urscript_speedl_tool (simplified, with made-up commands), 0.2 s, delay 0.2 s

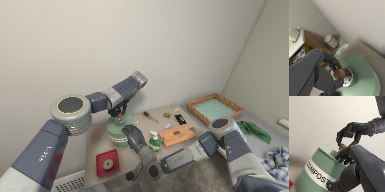R -97 543 383, -47 58 66, -34 -81 47, 62, tips 15 8 125, 21 85 125, 4 85 125, -12 86 122, -27 88 109. L -143 455 468, -1 100 -1, 98 1 20, 23, tips 15 -27 124, 24 -64 125, 6 -66 125, -10 -43 56, -22 -42 51. Base. Camera 659, 0 58 82, 100 0 0

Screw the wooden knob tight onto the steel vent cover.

right: speedl(in_tool([0.000, 0.000, 0.000, 0.00, 0.00, 0.00]), a=5)
right: rq_move(130)
right: set_thumb([0.000, 0.000, 0.000])
right: set_index([0.000, 0.000, 0.000])
right: set_middle([0.000, 0.000, 0.000])
right: set_ring([0.000, 0.000, 0.000])
right: set_little([0.000, 0.000, 0.000])
left: speedl(in_tool([0.002, 0.001, 0.017, 0.00, 0.00, 0.00]), a=5)
left: rq_move(235)
left: set_thumb([0.000, 0.000, 0.000])
left: set_index([0.000, 0.000, 0.000])
left: set_middle([0.000, 0.000, 0.000])
left: set_ring([0.000, 0.000, 0.000])
left: set_little([0.000, 0.000, 0.000])
set_base([0.000, 0.000, 0.00])
